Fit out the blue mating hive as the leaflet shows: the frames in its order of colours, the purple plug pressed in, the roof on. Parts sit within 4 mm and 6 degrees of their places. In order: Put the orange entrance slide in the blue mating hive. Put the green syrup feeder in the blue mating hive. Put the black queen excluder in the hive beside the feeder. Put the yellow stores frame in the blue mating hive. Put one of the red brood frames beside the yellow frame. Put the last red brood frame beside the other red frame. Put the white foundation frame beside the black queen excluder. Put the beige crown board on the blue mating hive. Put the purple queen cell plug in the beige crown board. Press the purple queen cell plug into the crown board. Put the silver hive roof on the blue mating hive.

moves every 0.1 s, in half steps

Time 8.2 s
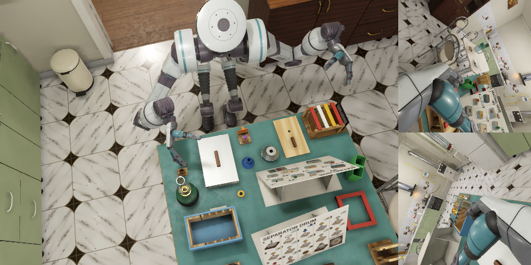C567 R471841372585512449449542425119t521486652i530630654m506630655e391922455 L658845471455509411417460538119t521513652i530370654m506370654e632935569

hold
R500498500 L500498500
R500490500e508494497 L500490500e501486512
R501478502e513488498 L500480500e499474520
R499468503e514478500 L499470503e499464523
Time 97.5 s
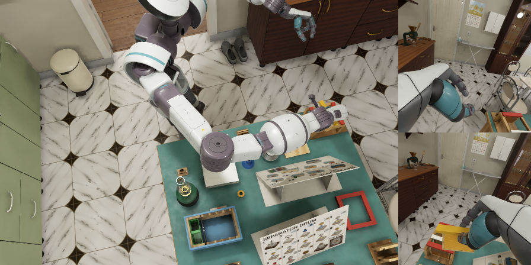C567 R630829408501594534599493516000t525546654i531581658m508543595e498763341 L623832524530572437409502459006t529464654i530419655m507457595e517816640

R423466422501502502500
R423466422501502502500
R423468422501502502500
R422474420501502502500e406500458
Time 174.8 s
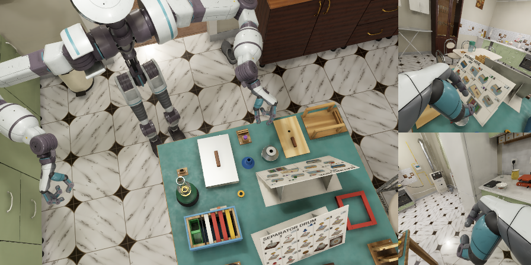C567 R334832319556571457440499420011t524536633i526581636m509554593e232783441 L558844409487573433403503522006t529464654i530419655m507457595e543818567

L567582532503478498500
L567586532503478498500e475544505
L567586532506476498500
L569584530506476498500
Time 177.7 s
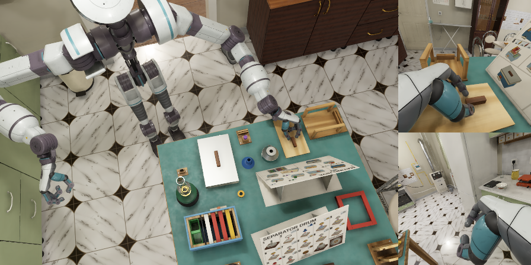C567 R334832319556571457440499420011t524536633i526581636m509554593e232783441 L606912415515581443402502478006t529464654i530419655m507457595e527856546

Le502498499
hold
L498504501
hold
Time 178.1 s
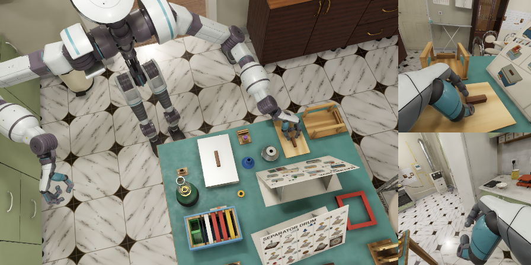C567 R334832319556571457440499420011t524536633i526581636m509554593e232783441 L606913416515581443402503478005t530464654i530419655m507457595e527855547

hold
hold
Lt504501500i500514497
Lt504487500
Lt502488500i500514496
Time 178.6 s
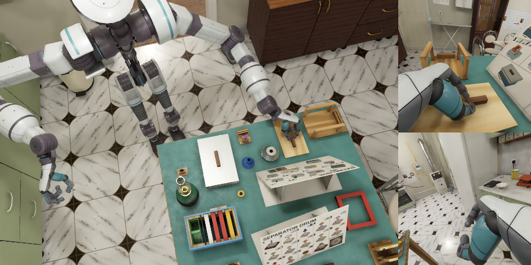C567 R334832319556571457440499420011t524536633i526581636m509554593e232783441 L606913416515581443402503478000t533461655i530429653m507457595e527855547

Lt497489500i500514495
Lt495491499i500516494
hold
Lt496489498
L499502498502500499500i499513494
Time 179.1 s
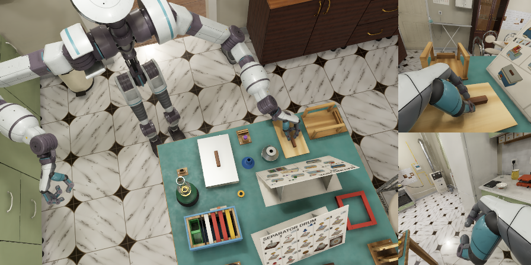C567 R334832319556571457440499420011t524536633i526581636m509554593e232783441 L606913416515581443402502478000t532461656i531430653m507457595e527855547

hold
hold
L502494499
L502484499
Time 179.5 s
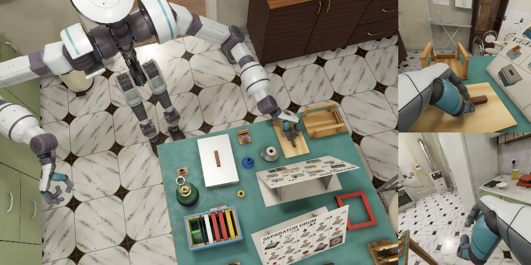C567 R334832319556571457440499420011t524536633i526581636m509554593e232783441 L606913416515581443402503478000t531461656i530430653m507457595e528855547

L502474499
L500466500
L500460500
L500456500e514480507
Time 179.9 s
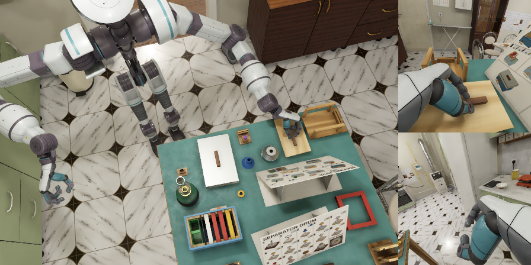C567 R334832319556571457440499420011t524536633i526581636m509554593e232783441 L606905416515581443402503478000t528462656i530431652m507457595e529853548

L500462500e514480507
L500470500
L500486500
L500492500
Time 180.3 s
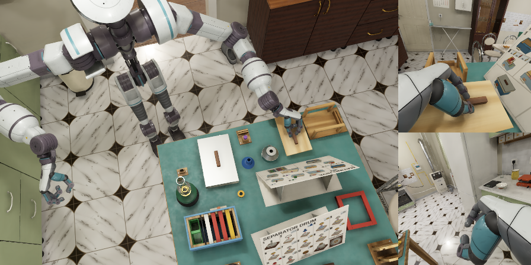C567 R334832319556571457440499420011t524536633i526581636m509554593e232783441 L607901416515581443402503478000t528462656i530431652m507457595e531851549

hold
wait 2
L498488497500502500500
L497472495500504500500
L494450492498508501500
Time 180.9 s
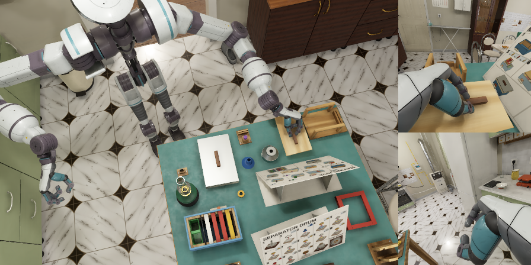C567 R334832319556571457440499420011t524536633i526581636m509554593e232783441 L606898415515581443402503480000t528462656i530431652m507457595e532850549

L489434488499510503500e525464512
L481416479499514503500e533454509
L476402472501518502500e535450505
L469400461501520504500e534452496
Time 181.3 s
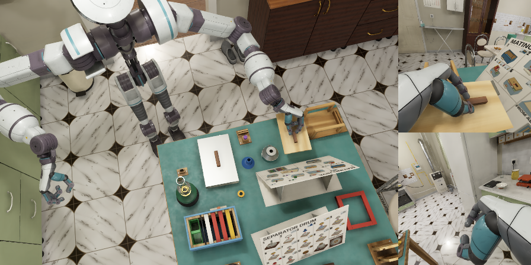C567 R334832319556571457440499420011t524536633i526581636m509554593e232783441 L603885412509581442401502487000t528462656i530431652m507457595e537842551

L460402452501522504500e531458486
L452410443501524504500e528468476
L448416438501524504500e524478467
L445420433501524504500e520484458
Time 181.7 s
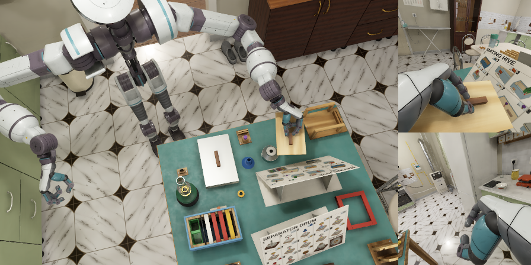C567 R334832319556571457440499420011t524536633i526581636m509554593e232783441 L593864401498581442400499503000t528462656i530431652m507457595e543835546

L441426431501524504500e517490450
L439432428499524503500e515496444
L437442425501524504500e511502437
L434446421501524504500e508504429
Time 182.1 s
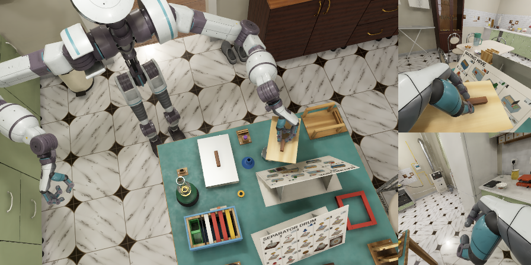C567 R334832319556571457440499420011t524536633i526581636m509554593e233783441 L580851386486582444402497520000t528462656i530431652m507457595e546834534

L433446420501524504500e505502426
L430460419501524504500
L431458416501524504500
L429462417501524504500
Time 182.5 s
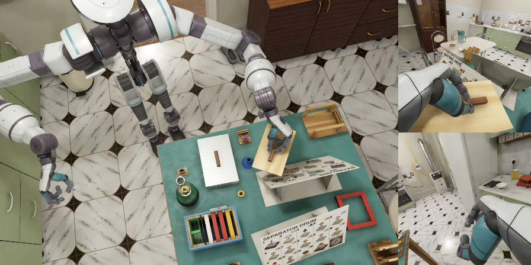C567 R334832319556571457440499420011t524536633i526581636m509554593e232783441 L567842372476582447406495534000t528462656i530431652m507457595e546835517

L428468416499524503500
L427474414499526503500
L426476412501526504500
L426480412502524503500e487492410
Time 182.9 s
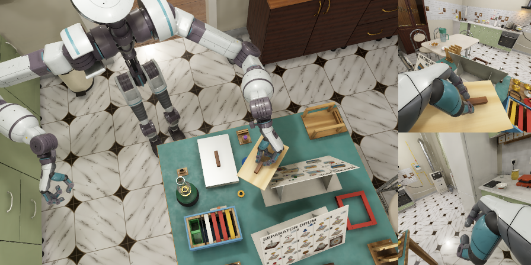C567 R334832319556571457440499420011t524536633i526581636m509554593e232783441 L550835353464581454415492551000t528462656i530431652m507457595e543836499

L426486412502524503500
L426490412501524502500
L425494411499524503500
L425498411501524504500
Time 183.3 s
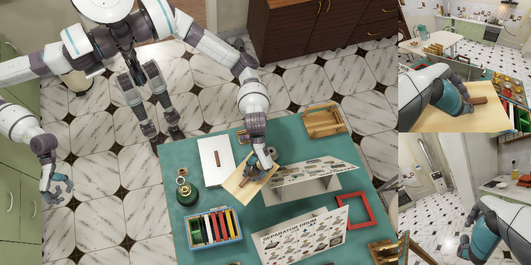C567 R334832319556571457440499420011t524536633i526581636m509554593e232783441 L534834336456581462425489565000t528462656i530431652m507457595e539834480

L425504411502526503500
L425510411501526502500
L425520411501524502500
L426526412502524503500e457486418
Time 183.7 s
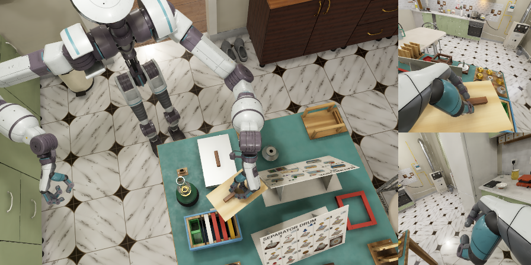C567 R334832319556571457440499420011t524536633i526581636m509554593e232783441 L518836318448581473438487577000t528462656i530431652m507457595e530832461

L427532414502526503500e454482418
L431542416501526502500e448484419
L432554421501526502500e440486422
L438566426501524502500
